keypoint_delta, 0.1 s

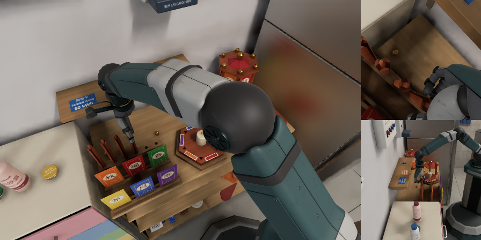R -173 583 359, 27 80 -54, -36 60 71, 19, tips 15 36 124, 23 73 96, 4 69 103. Base. Camera 730, -1 80 60, 100 1 0

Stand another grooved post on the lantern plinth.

R500500500496506508504493492t502515495i500500500m500500500 B500500500
